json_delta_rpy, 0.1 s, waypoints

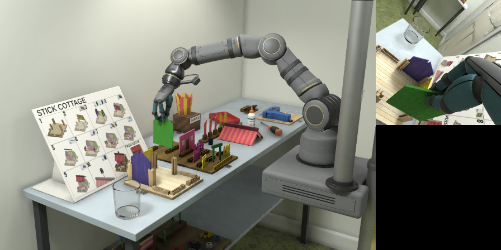R 544 193 193, 0 0 -100, 13 99 0, 1, tips 13 32 105, 18 43 106, 3 47 105. Base. Camera -380 1413 653, 53 -79 -30, -83 -56 0

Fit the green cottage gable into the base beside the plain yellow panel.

{"arm": {"position": {"x": -7.3, "y": 7.2, "z": -18.3}, "rotation": {"roll": 0.0, "pitch": 0.0, "yaw": 4.5}, "grip": 0.00, "thumb": {"thumb_x": 1.0, "thumb_y": 6.3, "thumb_z": -2.3}, "index": {"index_x": 0.1, "index_y": 0.0, "index_z": -1.2}, "middle": {"middle_x": 0.2, "middle_y": -0.8, "middle_z": -0.5}}, "base": {"forward": 0.1, "left": 0.6, "turn_left": 0.0}}
